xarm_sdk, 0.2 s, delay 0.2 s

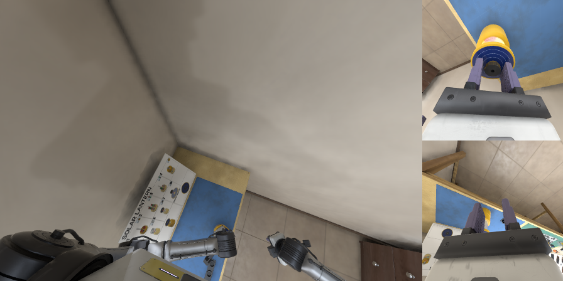R 188 -285 209, -1 1 -100, -76 -65 0, 36. L 128 -73 160, -1 -1 -100, 59 81 -1, 37. Base. Camera 216 21 1014, 39 15 -91, 35 -94 0
right.set_servo_cartesian([187.7, -285.3, 208.9, 179.9, 0.6, -49.3])
right.set_gripper_position(325)
left.set_servo_cartesian([128.0, -72.5, 160.4, -179.4, -0.2, 143.9])
left.set_gripper_position(333)
base.move(0.0, 0.0, 0.0)

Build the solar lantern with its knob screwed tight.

right.set_servo_cartesian([187.8, -285.2, 208.9, 179.9, 0.6, -49.3])
left.set_servo_cartesian([127.9, -72.2, 159.4, -179.6, -0.1, 166.4])
left.set_gripper_position(17)
